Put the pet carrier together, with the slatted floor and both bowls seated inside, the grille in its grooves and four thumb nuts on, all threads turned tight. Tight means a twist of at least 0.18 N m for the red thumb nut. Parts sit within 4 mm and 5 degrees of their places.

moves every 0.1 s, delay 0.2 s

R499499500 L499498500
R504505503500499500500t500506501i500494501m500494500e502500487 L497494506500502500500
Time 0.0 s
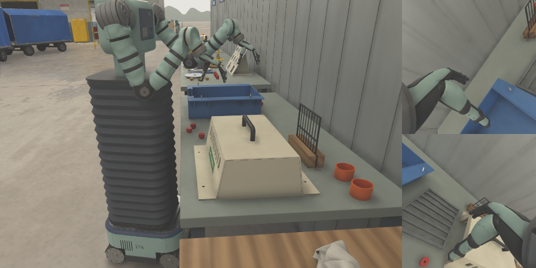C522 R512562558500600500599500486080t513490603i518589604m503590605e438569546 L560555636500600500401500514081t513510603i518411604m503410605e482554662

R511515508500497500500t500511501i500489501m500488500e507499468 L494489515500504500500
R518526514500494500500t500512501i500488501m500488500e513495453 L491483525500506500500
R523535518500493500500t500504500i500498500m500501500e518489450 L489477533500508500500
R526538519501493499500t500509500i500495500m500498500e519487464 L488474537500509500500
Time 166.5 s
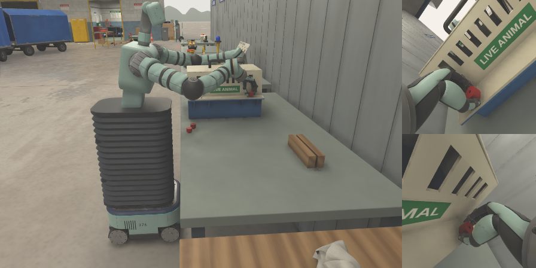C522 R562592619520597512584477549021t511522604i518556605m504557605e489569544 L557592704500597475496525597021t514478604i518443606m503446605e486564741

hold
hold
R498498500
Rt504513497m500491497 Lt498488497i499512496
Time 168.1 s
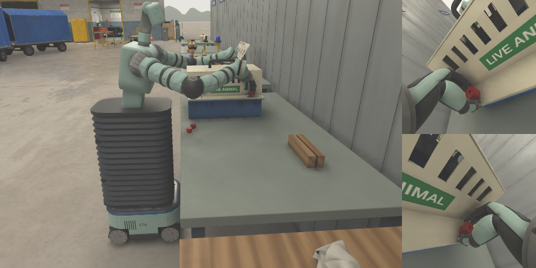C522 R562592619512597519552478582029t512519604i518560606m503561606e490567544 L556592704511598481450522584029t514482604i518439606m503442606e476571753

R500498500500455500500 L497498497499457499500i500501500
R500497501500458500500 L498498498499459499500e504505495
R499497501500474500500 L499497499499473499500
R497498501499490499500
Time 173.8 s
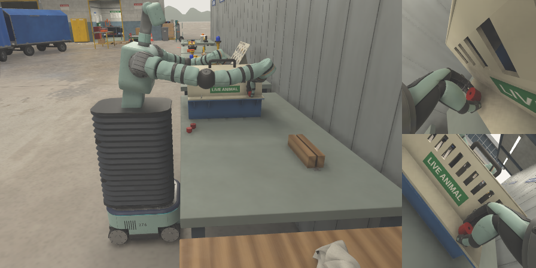C522 R562592619493597522475477594024t513518604i518554606m503556605e503563570 L556592703523597495405524520026t512482605i517443605m504445606e470574758

R497498500501546499500i499491497 L500498502500546500500t500491499i500506499e507499493
R497499500501547499500i499489497m500494498e474511465 L501499502499547500500t500491498i500508498m500503499
R497499500501547499500 L501499501499548500500t499490498i500509498
R498499501501546499500m501493498 L501499500500547500500t499489497i500511497m500504498
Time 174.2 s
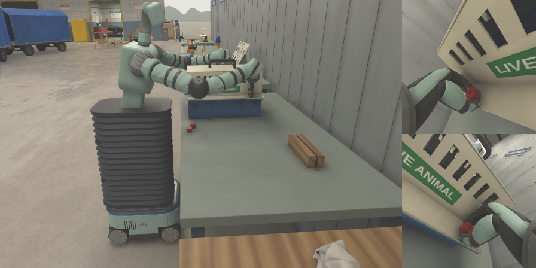C522 R562592619506597521525478594021t512522604i518555605m503557605e494570552 L556592703517597485427522565022t513479604i518443606m503445605e470572759

R498498501501541499500t503512497i499488496e498501497 L500498500500542499500t499488497i499512496
R498498500501537499500 L500499500500538500500i499513496m500504498
R498498500501529499500 L499498500501529500500
R498497500500515499500 L498498500501515500500t498489497
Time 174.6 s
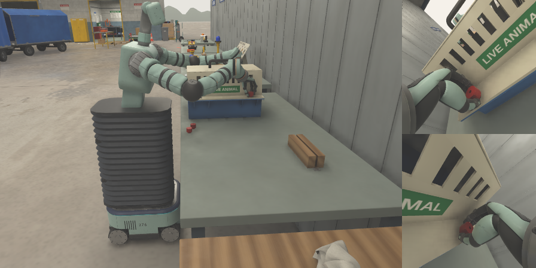C522 R562592620519597513578477558021t512523604i518555606m503557605e489571544 L557592704504597476485524596021t514478604i518443606m503446605e483567745

L497498500
hold
hold
R498498500
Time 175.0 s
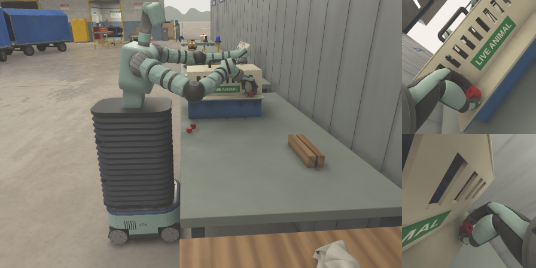C522 R562592620523597508590476536021t512523604i518555606m504557606e490572547 L557592703497597476511525596020t514477604i518443606m503446604e491560733

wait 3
Rt502508498i499492498m500495498 Lt499493499i499509498m501502500
R498498499500499500500t501502500i500498500m500499500 L497498500500498500500t500498500i500502500m500501500
R498497499500494500500t500499500i500501500m500501500 L497498500500493500500t500501500i500499500m500499500e495511507
R498498499500487501500t500499500i500501500m500501500 L497499501501487500500t500501500i500499500
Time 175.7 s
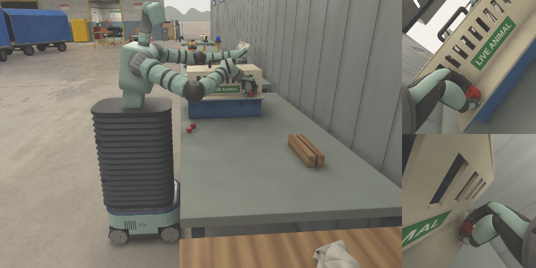C522 R562592620523597508590476536021t512522604i518556606m504558606e490572547 L557592703497597476511524596021t513478604i518442606m503446605e491560733

R498499498499474501500t500498500i500501500m500502500 L497499501501474500500t500502500i500498500m500498500
R499499498499462501500t500497500i500502500m500502500 L497498500500461500500t500502500i500498500m500497500
R500498498500457500500i500503499m500503499 L496498500499455499500t500502500i500498500
R501497498501456500500t500499500i500502499e513504519 L497498500499455499500m500497500
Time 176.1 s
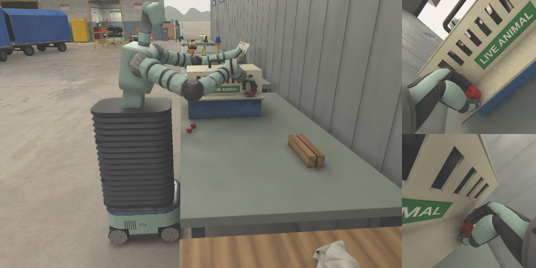C522 R561593619518597513576477562026t512521604i518558606m503560606e489570544 L557592704504597478481522596026t513480604i518440606m503444605e485568743

R502498498501455500500t500499500i500503499m500500499 L497499499499455500500i500499499m500497500e477506523
R501499499500455500500i500502500m500499500 L498499498499456500500t500501500
R500498500500455500500t501499500i500501500 L498499497499456499500
R500497501500458500500 L498497498499459499500i499500500e504505494
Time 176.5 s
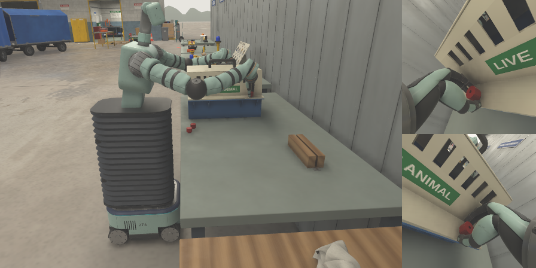C522 R562592619507597522529477593030t512519604i518561605m504562605e493570550 L556592704516597484430522567029t513481604i518438606m503441605e471574757

R499497501500474500500 L499496499499474499500
R498498500499491500500 L500497500500490499500
R497498500
hold
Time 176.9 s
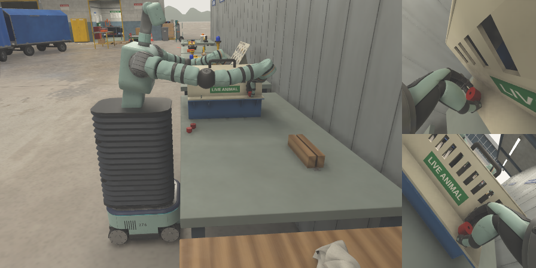C522 R562592619494597524474476594031t513518604i518562605m504561605e503562570 L556592703523597494405524520031t513482604i518438605m503439605e470575758

Rt500502500i500497500m500497500 Lt500497500i500502500m501502500
Rt500504500i500495500m500495500 Lt500495500i500505500m501504500
R498498500m500495500 L498498500t499500500m500504500
Rt500499500i500495500m500495500 L498498500500501500500t500501500i500505500m500504500
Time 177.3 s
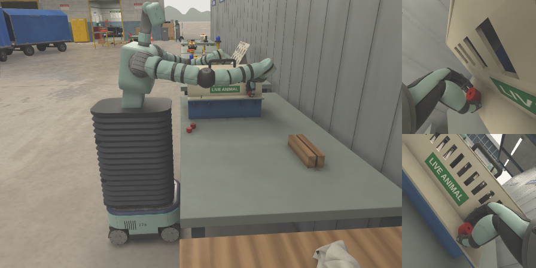C522 R562592619494597522473477593029t513518604i518560605m504559605e504562571 L556592703523597495405524519029t513482604i517439605m503440605e470575757

R498498500500501499500i500495500m500495500 Lt500501500i500505500m500504500
R498498500500502499500i500495500m500500499 L499499500500502500500i501500500m500504500
R498498499500506500500i500499500m500499499 L498499500500506500500i500499500m500504500
R498499499500522500500t500506499i499497499m500497499 L498499500500522501500t500497499i500503499m499500500
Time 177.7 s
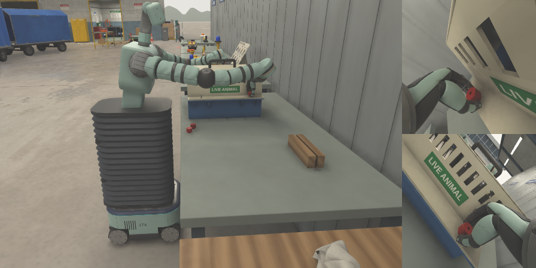C522 R562592619494597522474477594024t513517604i518554605m503555606e503562570 L556592703523597495405524520025t513482605i517444606m504445605e470575758

R497499499500539500500t501511498i499494498m500495499 L499499501501539501500t500491498i500508498m500502499
R496498499501547500500t501516497i499491497m500494499 L499498502500546500500t501486497i500511497m500503498
R496499499501548499500t502514497m500494498 L500498501499547499500t501486497i499513497m501505498e516502482
R496499500500548499500t502512497 L500498501499548499500
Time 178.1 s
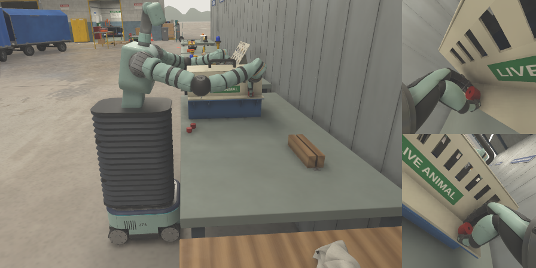C522 R562592619501598522505478597022t512519604i518554605m503555605e497567557 L556592703519598489416522549023t513480604i518443605m503446605e469572760

R496499501501547499500i499489497m501492497e489494483 L500498500499548500500
R497498501502542499500e498500496 L499498500500543500500t500489497i500514496
R497498501501538499500t503510498 L499498500500538499500
R497497501501531499500 L498498500501530500500
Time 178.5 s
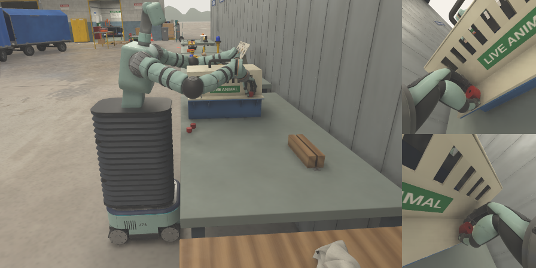C522 R562592619518597514574477564021t512522604i518555606m503556606e489567543 L557592704505597476478524594021t514478604i518443606m503446605e479570749

R497497501501517499500 L497498500501516500500
hold
hold
R498498501
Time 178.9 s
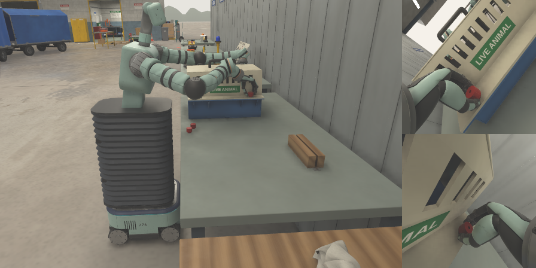C522 R562592619523597508591476534021t512521604i518555606m504556606e491568545 L557592703497597476512525596020t513478604i519443606m504447605e491561733

hold
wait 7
Rt501506499i500494498m500495498 L496498501500499500500t501493498i499507498m500502499
R497498500500498500500t500501500i500499500m500499500 L496498501500498500500t500499500i500501500m500501500
R497498500500493500500t500499500i500501500m500501500 L497498502500493500500t500501500i500499500m500499500e496510506
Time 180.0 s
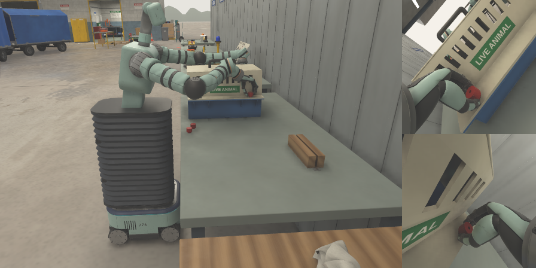C522 R562592619523597508591476534021t512521604i518554606m504555606e491568546 L557592703497597476512524596020t513478604i519443606m504447605e492560733

R497498500499487500500t500498500i500501500m500501500 L496498501500486500500t500501500i500499500m500498500
R497499500499474500500t500498500i500501500m500502500 L496498501500473500500t500502500i500498500m500498500
R498499499500461501500t500497500i500502500m500502500 L497498502500461500500t500502500i500497500m500498500
R500498498500456501500i499503499m501502499 L497498501500455499500t500502500i500497500m500497500
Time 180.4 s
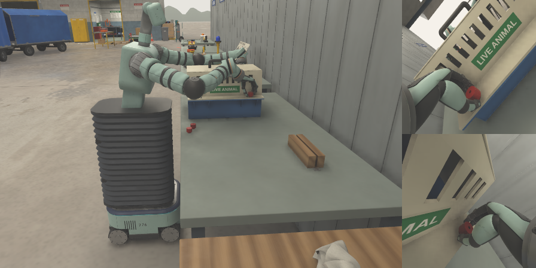C522 R562592619521597510587476544025t512520604i518557606m503558606e490567544 L557592703499597477501523597024t513480604i519442606m503445605e488565738

R502497497500456500500t500499500m501502499 L497498500499454499500t500501500m500498499
R502498498501455500500i500503500m500503500 L497499499499455499500e476508523
R501498500501455500500m500501500 L498499498499456499500m500498500
R500498501501455499500 L498498497499456499500i499500499
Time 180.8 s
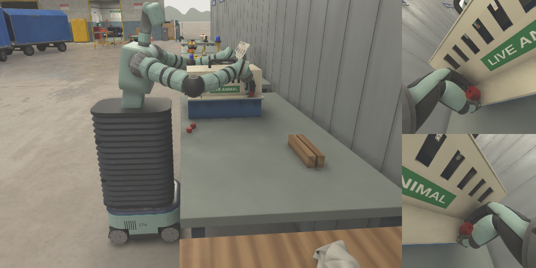C522 R561592619512598518552478582029t512517604i517559606m504560606e491566545 L556592704511598481450522584029t513482604i519439606m503442605e473574755

R500497500500458500500 L498497497499459499500e503505494
R499497500500474500500 L499497499499474499500m500499500
R497498501499491499500 L499497500499490499500
Li500501500
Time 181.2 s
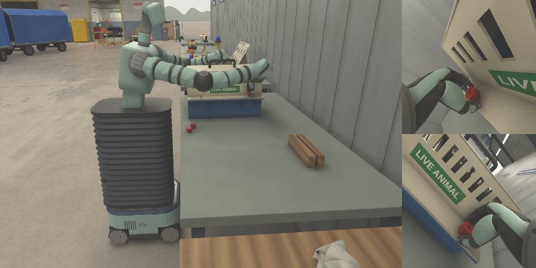C522 R562592619496597524482476595031t512517604i518561606m504562606e502562565 L556592703522597494407523528030t513482604i518438605m503440605e470575758

R497498500499500500500
Rt501501500
hold
Rt501503500i500495499m500497499e502503507 L499499500t500498500i500502500m500502500
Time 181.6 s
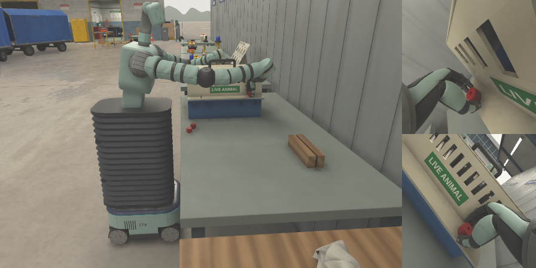C522 R562592619495597523474477594031t512517604i518561606m504561606e503561569 L556592703523597495405524519031t513482604i518439605m503439605e470576757

R499499500t500505500i500493499m500494499 Lt500496500i500504500m500505500
Rt500499500i500494500m500495500 L499499500i500504500
Rt500499500i500496500m500496500 Lt500501500i500504500m500505500
Ri500501500m500496500e501503506 L499499499500501500500t500502500m500505500
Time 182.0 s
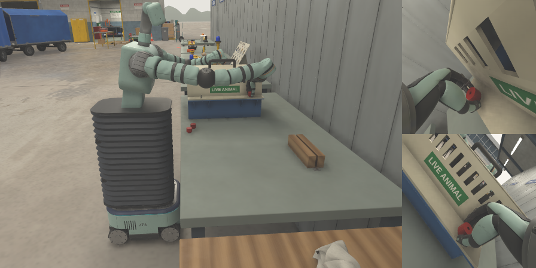C522 R562592619494597522474477594026t513518604i518557605m504558605e503562570 L556592703523597495405524519027t513481604i518441605m503441605e470576757

R498499499500501500500m500495500 Li500499500m500505500
R498499499t500504500i500497500m499500500 L499499500t500496500i500502500m500500499
R498498499500502500500t500510498i500492498m500498498 L499498500500501500500t501490499i499506499m500501499
R498499499500506500500t501515497i500489497m500496498 L499499500500506500500t501489498i499507498m500502499
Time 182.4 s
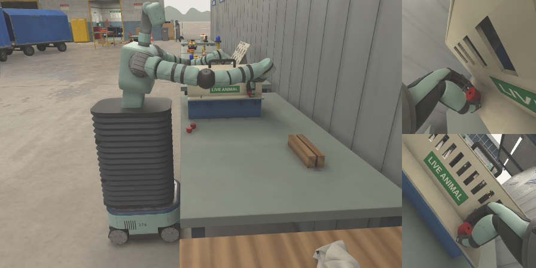C522 R562592619494597522474477594025t513517604i518556605m504554606e503563570 L556592703523597495405524520025t512482604i518443605m503446606e470576757

R498499500500522500500t501512497i499492497 L499499500501522500500m500503499
R497498500500538500500t501509498i499494498m500496499 L499499501501539500500t501489498i500508498m500505499
R497498499501546500500t501510498i499493498 L500499502500546500500t500489498i500509498
R497499500501548500500t502512498i500492498m500495498 L501499502499547500500t500488497i500511497m501506498e517501482
